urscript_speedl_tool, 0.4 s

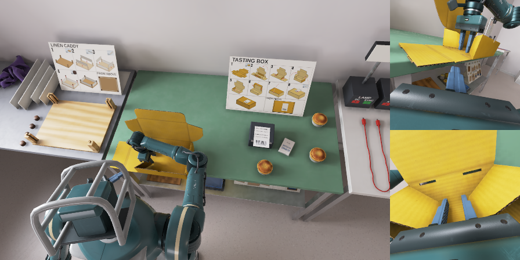R -338 1205 538, 10 100 -1, 18 0 98, 31. L -508 1234 464, 82 -1 57, 57 0 -82, 0. Base. Camera 1220, -8 86 50, 100 9 0

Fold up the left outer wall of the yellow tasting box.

speedl(in_tool([0.000, 0.000, 0.000, 0.00, 0.00, 0.00]), a=5) # right
rq_move(182) # right
speedl(in_tool([0.064, -0.014, 0.093, 0.01, -0.04, 0.00]), a=5) # left
rq_move(254) # left
set_base([0.000, 0.000, 0.000])
